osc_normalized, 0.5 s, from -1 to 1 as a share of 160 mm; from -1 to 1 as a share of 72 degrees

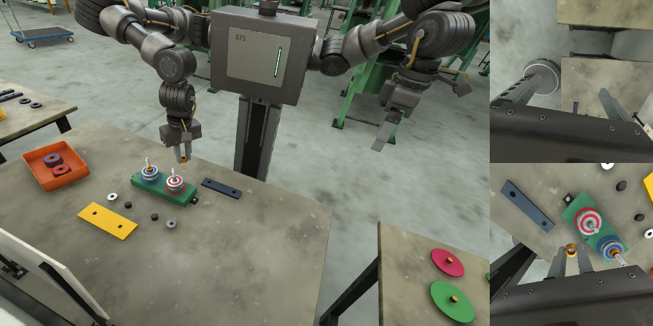R 471 -121 120, 0 0 -100, 80 -60 0, 21. L 440 389 338, 0 0 -100, 96 -28 0, 110. Base. Camera 981 189 612, -74 -16 -65, -29 95 10

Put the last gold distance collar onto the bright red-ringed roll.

[0.267, -0.035, 0.050, 0.000, 0.000, 0.000, 0.99, 0.000, 0.000, 0.000, 0.000, 0.000, 0.000, -1.00, 0.000, 0.000, 0.000]
